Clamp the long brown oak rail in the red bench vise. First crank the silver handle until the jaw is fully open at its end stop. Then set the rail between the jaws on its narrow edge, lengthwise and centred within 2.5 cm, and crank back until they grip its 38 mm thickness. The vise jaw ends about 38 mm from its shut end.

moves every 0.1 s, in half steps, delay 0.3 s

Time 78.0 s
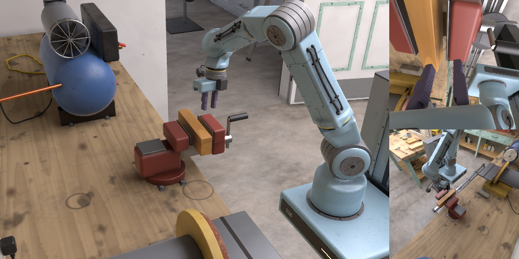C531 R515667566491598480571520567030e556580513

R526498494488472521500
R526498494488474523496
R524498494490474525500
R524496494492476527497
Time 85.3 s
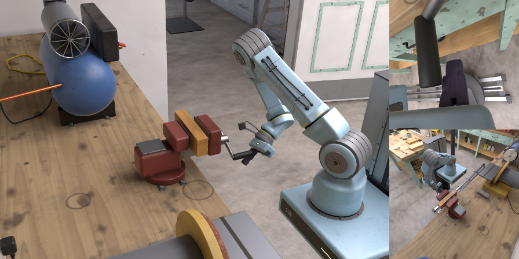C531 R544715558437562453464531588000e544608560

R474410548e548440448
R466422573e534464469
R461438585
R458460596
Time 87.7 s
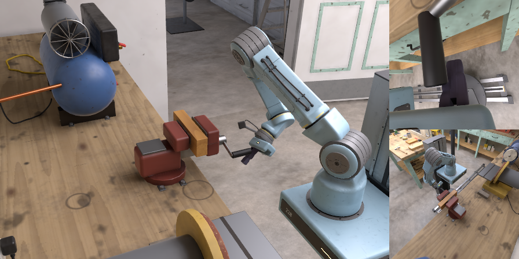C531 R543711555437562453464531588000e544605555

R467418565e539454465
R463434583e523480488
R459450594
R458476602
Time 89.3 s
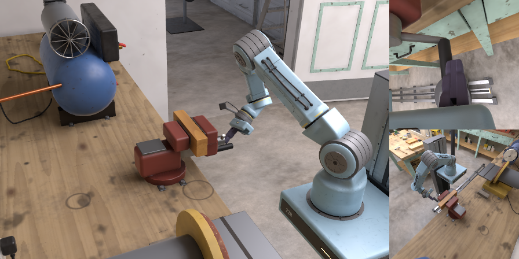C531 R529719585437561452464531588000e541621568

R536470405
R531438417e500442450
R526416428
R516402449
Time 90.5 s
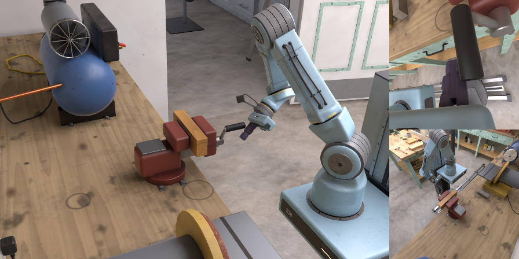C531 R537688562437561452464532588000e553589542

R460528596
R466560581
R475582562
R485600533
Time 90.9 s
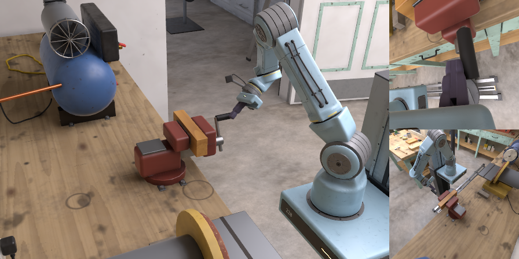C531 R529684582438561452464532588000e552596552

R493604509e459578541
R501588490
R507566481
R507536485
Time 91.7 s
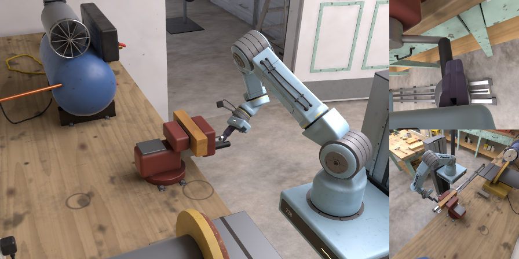C531 R525714590437561452464531588000e541618566

R502504494
R501506492
R503510490
R503510490
R503510488
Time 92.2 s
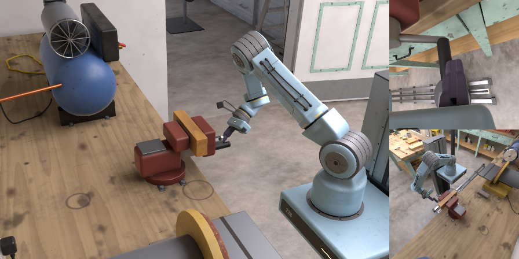C531 R525714589437561453464531588000e541618566

R503508488
R503510488
R503510488
R503510486
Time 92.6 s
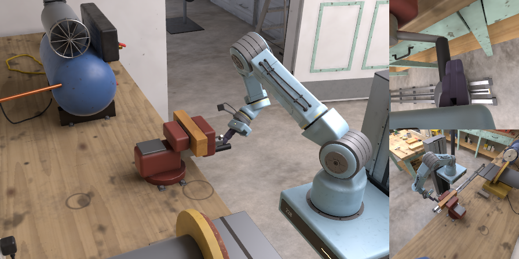C531 R526716588437561453464531588000e540619566

R505510484
R506510479
R506510477
R506510475
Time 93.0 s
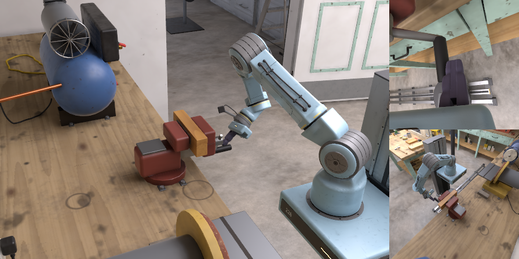C531 R526718587436561454465530589000e540620567

R500496500500500500500
hold
hold
hold
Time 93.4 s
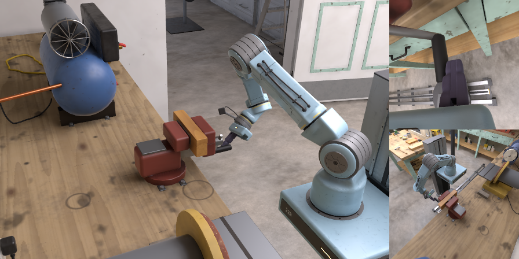C531 R526719587436562455466530589000e540620567

hold
hold
R510488503500498500510
R523478510500498500526
R544474519
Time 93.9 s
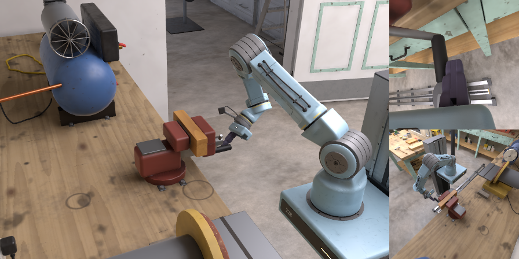C531 R526718587435562455466529589000e540620567

R560472521498498500540
R561460515498498498540
R541448515500500500529
R525454510
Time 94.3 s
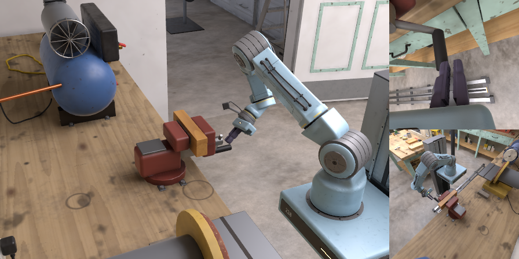C531 R534714591436562455465529589031e545617569

R517468507
R506486504
hold
hold
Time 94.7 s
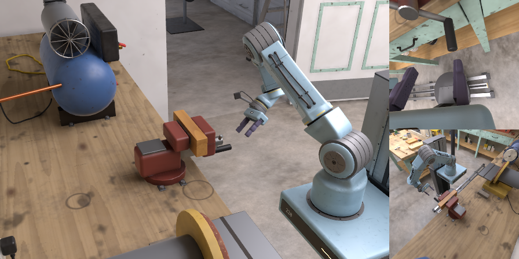C531 R541705594435562455466529589060e551611569

hold
hold
hold
hold
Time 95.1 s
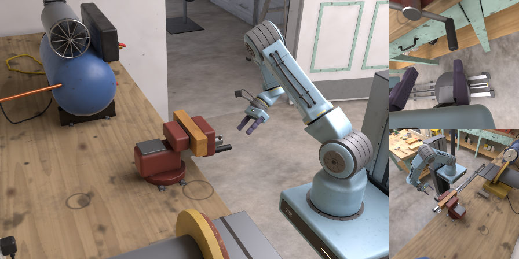C531 R541704594436562455465529589060e551611569

hold
hold
hold
hold
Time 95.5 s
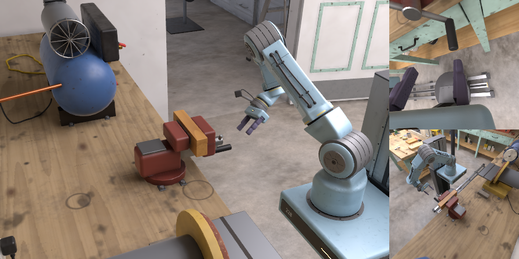C531 R541704594436562455465529589060e551611569

done
